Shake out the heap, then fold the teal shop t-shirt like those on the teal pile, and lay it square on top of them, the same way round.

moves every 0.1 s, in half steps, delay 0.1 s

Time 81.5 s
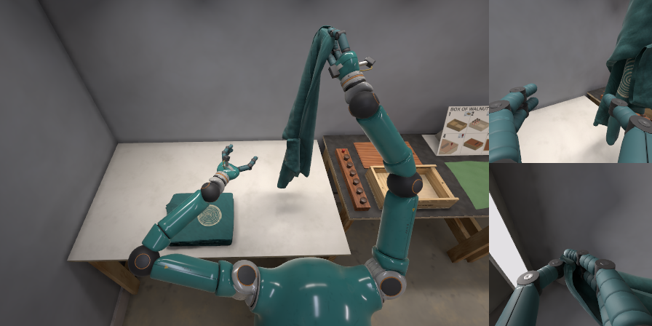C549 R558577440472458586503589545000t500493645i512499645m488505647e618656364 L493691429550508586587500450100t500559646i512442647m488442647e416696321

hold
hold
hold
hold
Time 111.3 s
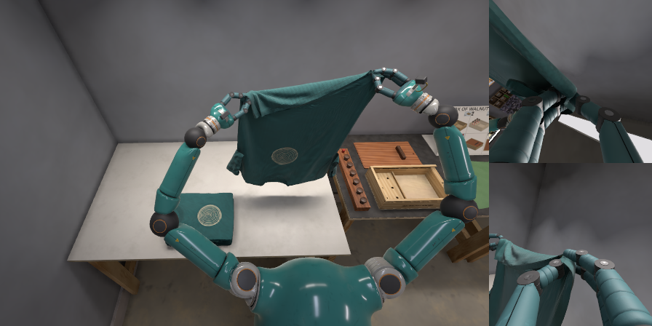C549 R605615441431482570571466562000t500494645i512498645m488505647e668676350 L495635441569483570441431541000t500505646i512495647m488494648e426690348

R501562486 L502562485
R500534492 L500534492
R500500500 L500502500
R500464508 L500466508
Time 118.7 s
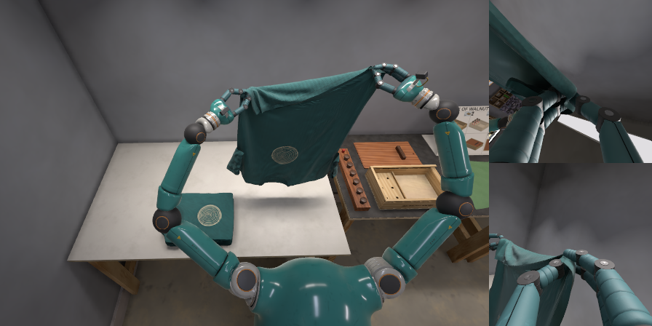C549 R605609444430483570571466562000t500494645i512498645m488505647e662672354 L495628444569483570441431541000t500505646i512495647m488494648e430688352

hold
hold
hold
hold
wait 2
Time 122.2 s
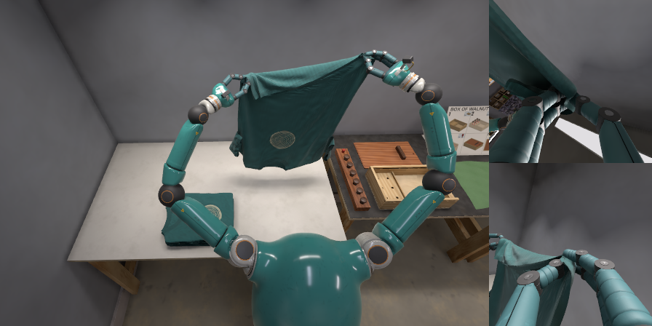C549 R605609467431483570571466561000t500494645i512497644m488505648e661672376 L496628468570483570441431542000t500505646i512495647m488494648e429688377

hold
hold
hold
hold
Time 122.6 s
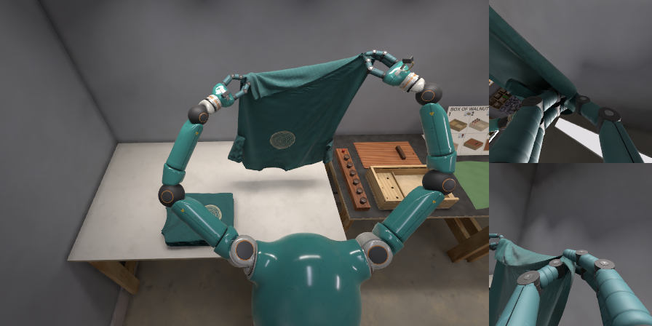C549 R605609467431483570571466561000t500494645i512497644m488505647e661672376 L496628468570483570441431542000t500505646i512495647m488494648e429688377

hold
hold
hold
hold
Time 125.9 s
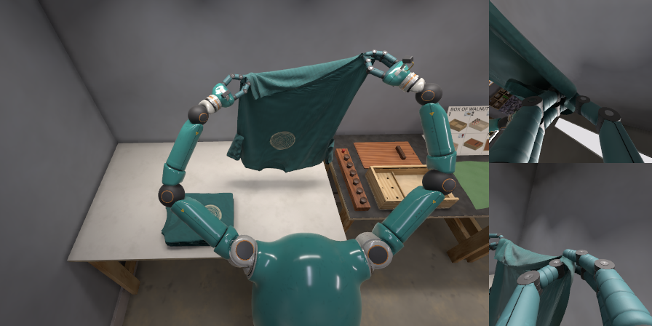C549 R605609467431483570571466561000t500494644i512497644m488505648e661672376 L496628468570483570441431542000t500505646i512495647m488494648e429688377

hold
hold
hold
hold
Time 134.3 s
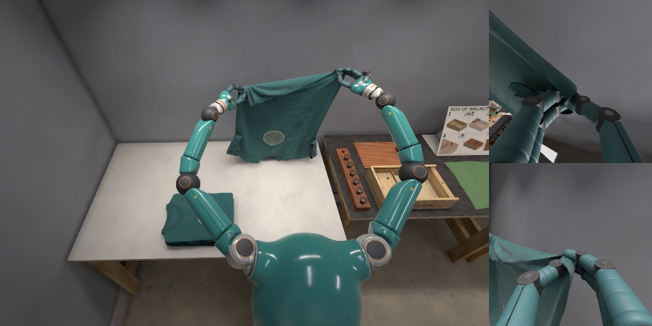C549 R602650504440498580576468556000t500494644i512498645m488505647e655683392 L493669506558505581454420538000t500505646i512496646m488494648e438697393

R501552453498490480500 L498550456502510526500
R501548450500490482500 L499548455502510526500
R500546449500492482500 L501546453502510523500
R501546448498492480500 L500542452502510523500
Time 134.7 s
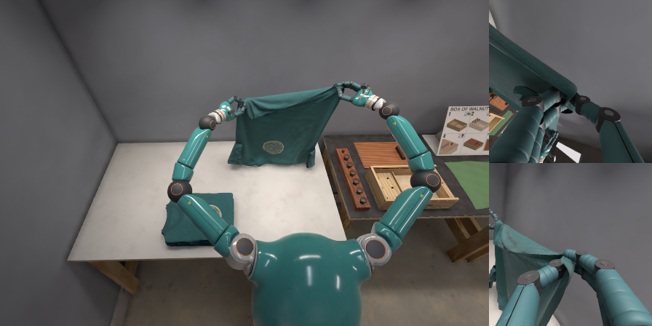C549 R602661493436507576567458561000t500494644i512498645m488506648e664687385 L493680496562515577472412539000t500505646i512496646m488494648e431700386

R500544446498490480500e532502461 L500544452500510524500
R500544446500490482500 L500544452502510526500e476498465
R501544448500490482500 L500546452503510524500e476496462
R501548448498492480500 L500544452502510523500
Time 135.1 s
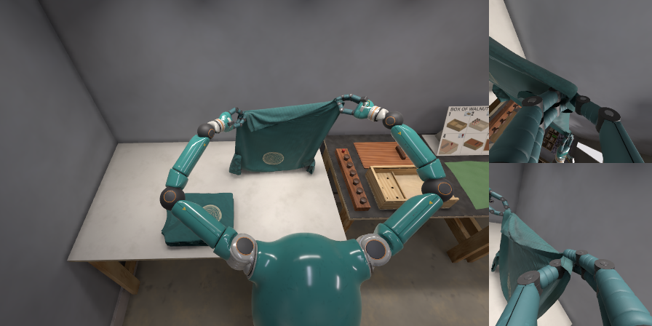C549 R602671482432517571557450565000t500494644i512498645m488506648e671688377 L493690485564525573491408539000t500505646i512496646m488494648e425700378

R500548449497492481500 L499546455500510521500
R500548449497492484500 L499548455499510520500
R501548450495492486500 L499548455498512518500
R501548450495492486500 L499546455498512518500
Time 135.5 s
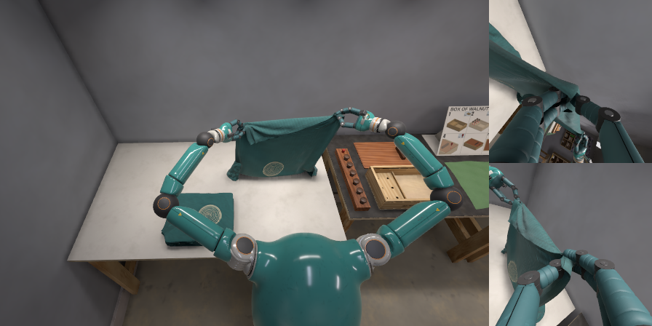C549 R602681470431526567547445570000t500494644i512498645m488506648e676690369 L492700475565534568507408539000t500505646i512496646m488494648e421700371

R500548452497492484500 L499546455498512518500
R500548449497492484500 L501544453500512518500
R500546449495492486500 L501544453499512517500
R500548449495492486500 L501544453498512518500
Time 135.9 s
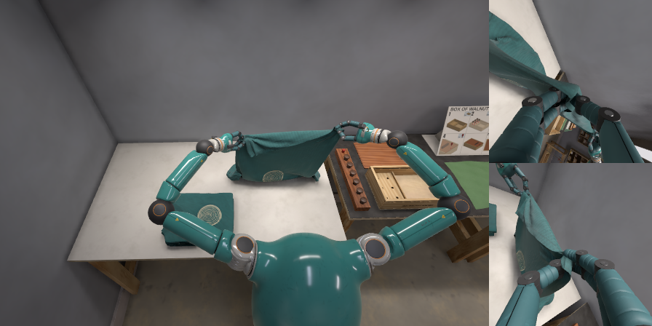C549 R602692459431536562537443573000t500494644i512498645m488506648e680693362 L493710465565543562523410538000t500505646i512496646m488494648e418700365

R501548450497494484500 L499546455498512518500
R501546450497494484500 L499544455499512517500
R499540455496492487500 L499540457499512517500
R499534463496494490500 L499532466499510514500
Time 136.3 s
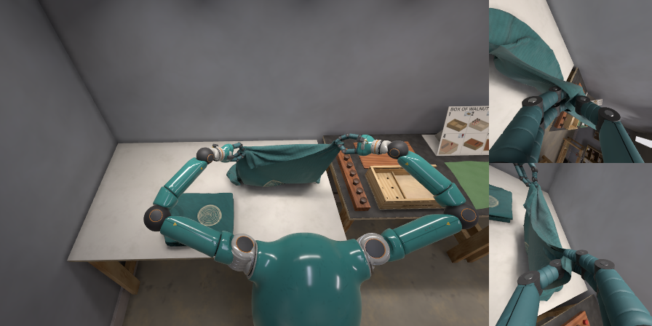C549 R602701448432544558527441576000t500494644i512498645m488506648e683695355 L492719455564552556537415536000t500505646i512497646m488494648e416700359

R500526473498496491500 L501526475499506511500i500523486
R501518480499496493500 L500518482498504507500
R501510489499498496500 L499510490
hold
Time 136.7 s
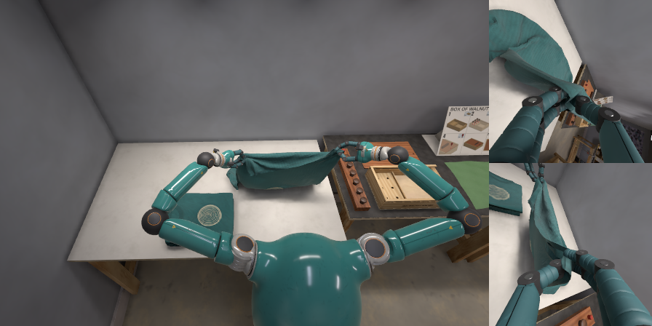C549 R602706444432548556522441578000t500494644i512498645m488506648e684695352 L492724451563556554543417535000t500505646i512497646m488494648e416699356

hold
hold
L500498500501500501500
hold
hold
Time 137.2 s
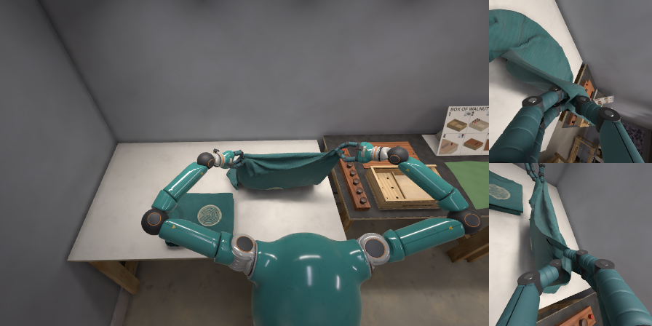C549 R602706444433548556522441578000t500495644i512498645m488506648e684695352 L492724451563556554544417535000t500505646i512497646m488494648e416699356

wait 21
L501500501
R500500503 L500500503 B498500500
R500500506 L500500506 B497500500
R500498508 L500498508 B496500500
R499498511 L499500511 B494500500
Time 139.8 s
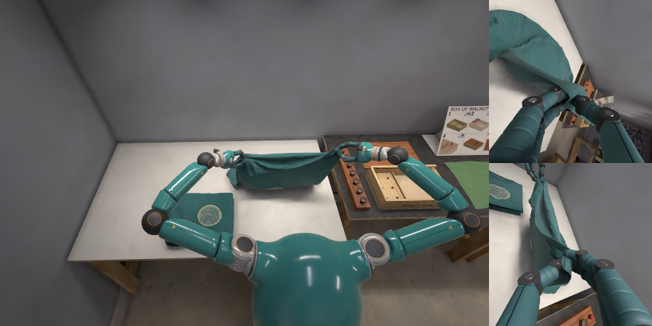C549 R602706444433548556522441578000t500495644i512498645m488506648e684695352 L493724451563556554544417535000t500505646i512497646m488494648e416700357

R501500516 L499500514 B492500500
R501500516 L498500515 B491500500
R500498518 L500498518 B490500500
R500500521 L499500523 B489500500
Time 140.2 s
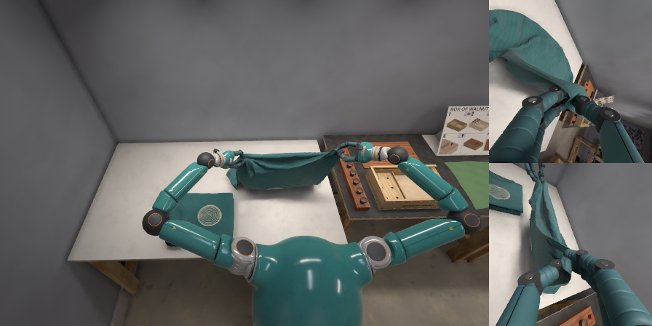C549 R602706444432548556522441578000t500495644i512498645m488506648e683695351 L492724451563556554544417535000t500505646i512497646m488494648e417701356

R500500524 L499500525 B488500500
R499498525 L499498525 B488500500
R500498527 L500498527 B487500500
R500500530e489490521 L500500530 B485500500
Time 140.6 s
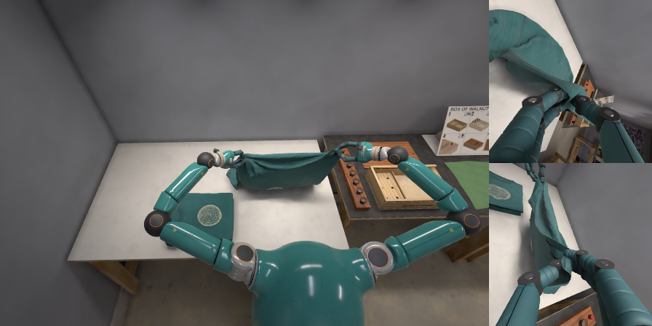C549 R602706444432548556522441578000t500495644i512498645m488506648e681694351 L492723451563556554544417535000t500505646i512497646m488494648e418702356

R500500530 L498500531e510498523 B484500500
R500496530 L500498530e511498525 B484499500
R500500533 L500496533 B484499500
R501504534 L501504534 B483500500
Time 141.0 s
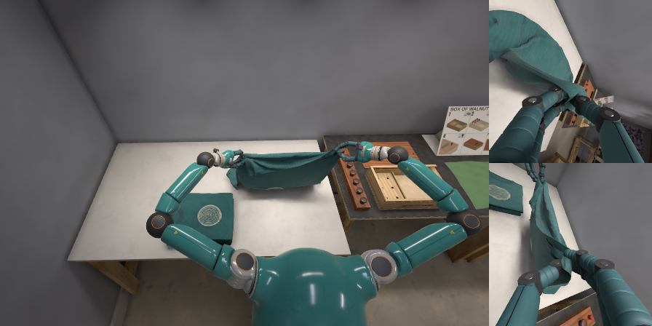C549 R602706444432548556522441578000t500495644i512498645m488506648e679693349 L493724451563556554544417535000t500505646i512497646m488494648e421703355

R501498534 L498498534 B483500500
R498498531 L497498532 B483500500
R500498533 L500498533 B483500501
R501500534 L501502534 B483500501
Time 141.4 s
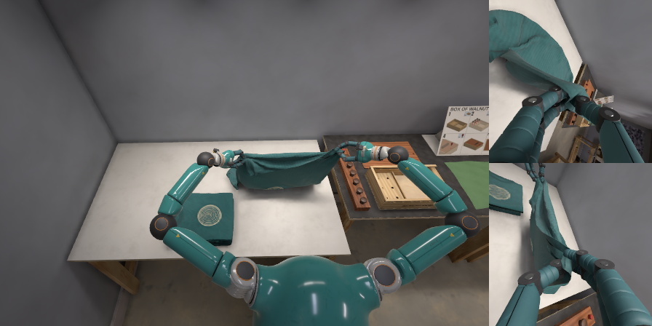C549 R602706444432549555522441578000t500495644i512498645m488506648e676692347 L492723451563556554544417535000t500505646i512497646m488494648e424704353

R500498533 L498500531 B484500500
R500498533 L498500531 B485500500
R498500531 L500498530 B485500500
R500502530 L500500530 B486500500
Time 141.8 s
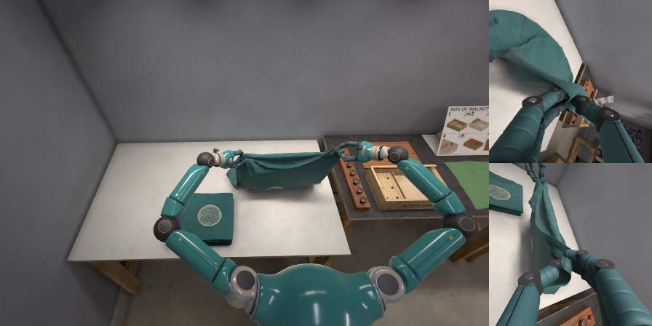C549 R602706444432548555522441578000t500495644i512498645m488506648e673693346 L492724451563556554544417535000t500505646i512497646m488494648e427706352

R500500524 L500498527 B487500500
R500498524 L500498524 B488500500
R500500524 L499500523 B488500500
R499500520 L499500520 B490500500
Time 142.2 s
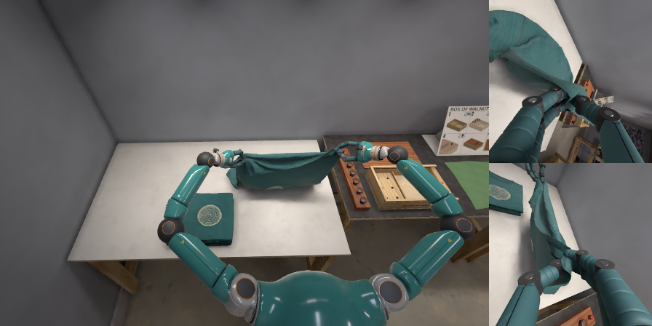C549 R602706444432548555522442578000t500495644i512498645m488506648e671693345 L492724451563556554544417535000t500505646i512497646m488494648e430707351

R501500516 L499498517 B491500500
R501500516 L501500516 B492500500
R501500513 L499502511 B494500500
R500498508 L500500508 B496500500
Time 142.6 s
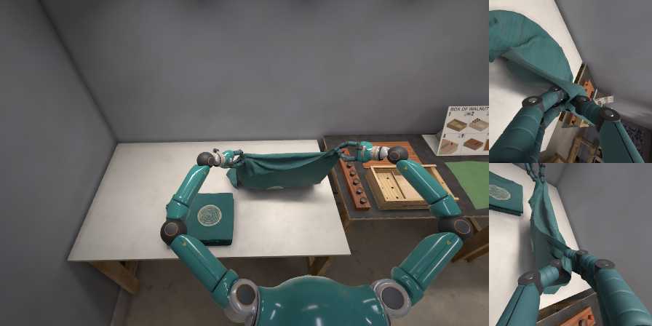C549 R602706444432548555522442578000t500495644i512498645m488506648e669693344 L492724451563556554544417535000t500505646i512497646m488494648e432707350

R500500508 L500500508 B497500500
hold
hold
hold
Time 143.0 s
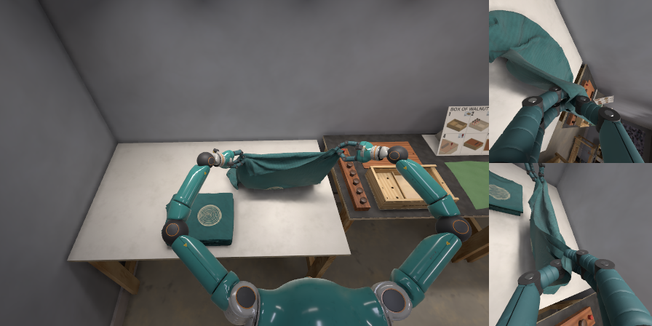C549 R602706444432548555522441578000t500495644i512498645m488506648e668693344 L492724451563556554544417535000t500505646i512497646m488494648e433707350

hold
R500500500 L500500500
hold
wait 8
Re503516506
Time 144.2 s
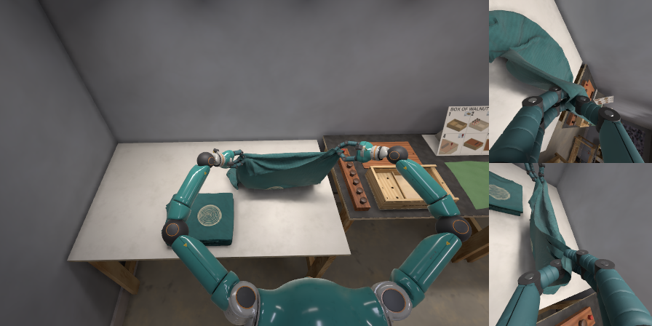C549 R602706444432548555522441578000t500495644i512498645m488506648e668693344 L492724451563556554544417535000t500505646i512497646m488494648e433707350

Re504528510
Re504530510
R500500500e502526509
Re502530509
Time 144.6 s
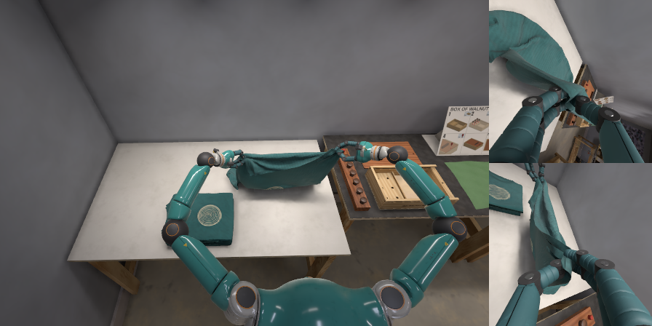C549 R602706444432548556522441578000t500495644i512498645m488506648e669699346 L492724451563556554544417535000t500505646i512497646m488494648e433707350

Re501536513
Re499534514
R500500500e496532514 Le501500501
R499500499500498500500e495534515 Le501500499
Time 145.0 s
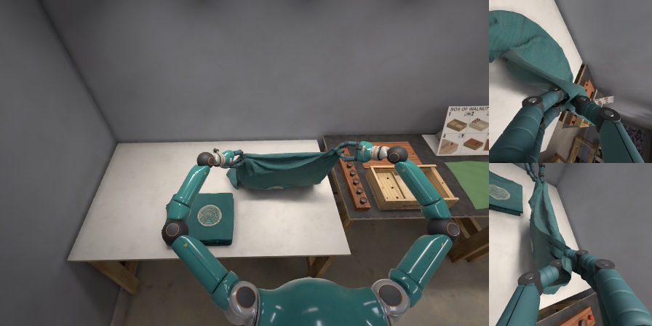C549 R602706444433548556522441578000t500495644i512498645m488506648e669706349 L492724451563556554544417535000t500505646i512497646m488494648e433707350

Re492536518
Re492536515
Re488540519
Re486540518
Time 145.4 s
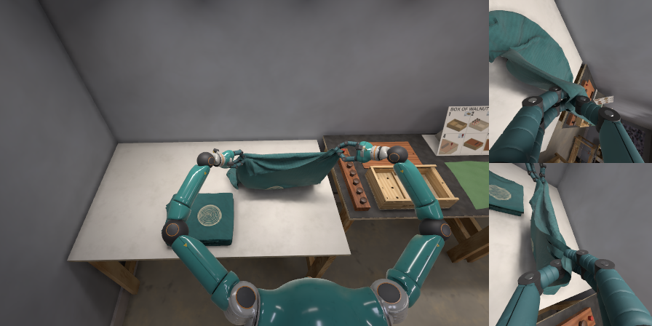C549 R602706444432548555522441578000t500495644i512498645m488506648e667714353 L492724451563556554544417535000t500505646i512497646m488494648e433707350

R500500500e482538522
R499506493e489538512 L499506493
R501514483497498500500e501530499 L499514484499502501500
R500520470496498498500 L500522470500504503500
